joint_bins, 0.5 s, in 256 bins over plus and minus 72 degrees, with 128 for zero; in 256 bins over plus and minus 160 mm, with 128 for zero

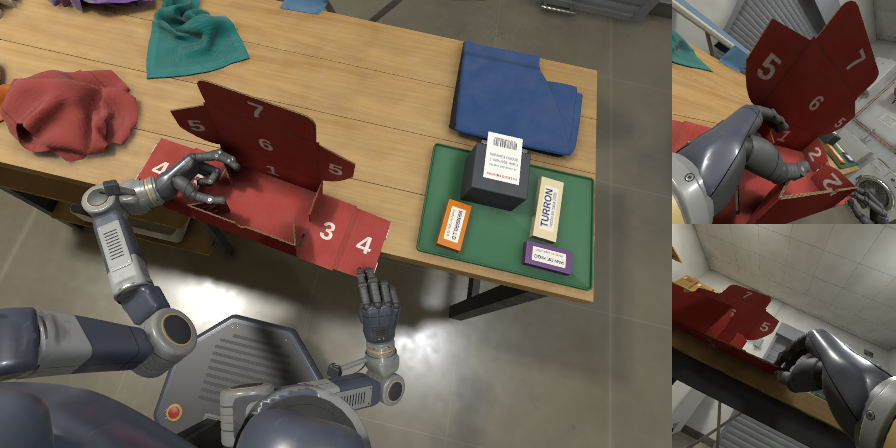R joints 80 -16 -10 72 110 -104 -121, 354 -259 781, 92 35 -17, 16 6 99, 1, tips 15 41 125, 24 57 126, 6 57 125, -10 40 66, -21 39 59. L joints -62 30 106 89 59 -96 -21, 456 59 853, -2 -99 -16, -99 5 -16, 62, tips 30 -9 124, 24 -85 125, 9 -88 125, -10 -41 64, -21 -40 58. Torso joints 516. Base. Camera 165 -201 1610, 33 3 -95, 23 -97 5

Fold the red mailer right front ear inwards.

126 140 123 120 131 131 132 1 131 151 113 125 115 122 127 116 121 128 128 124 129 129 125 127 130 130 130 127 126 129 162 128 128 128 128 128 128 128 128 128 128 128 129 128 128 128 129 128 128 128
